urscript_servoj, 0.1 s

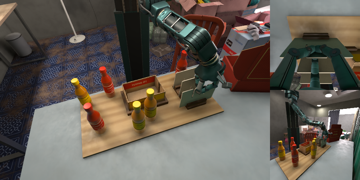R joints -35 36 48 33 -59 122, 490 350 915, 0 0 -100, -14 -99 0, 0, tips 0 -7 152, 6 3 152, -9 5 153. Torso joints 826. Base. Camera 913 137 1398, -65 -12 -75, -8 99 -8
servoj([-0.6117, 0.6350, 0.8351, 0.5785, -1.0256, 2.1316])
rq_move(255)
set_thumb([0.000, -0.007, 0.152])
set_index([0.006, 0.003, 0.152])
set_middle([-0.009, 0.005, 0.153])
set_torso([0.826])
set_base([0.000, 0.000, 0.0000])

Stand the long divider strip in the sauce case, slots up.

servoj([-0.6117, 0.6282, 0.8683, 0.5705, -1.0466, 2.1476])
rq_move(206)
set_thumb([0.000, 0.015, 0.137])
set_index([-0.023, -0.013, 0.127])
set_middle([0.023, -0.013, 0.127])
set_base([0.000, 0.000, 0.0003])
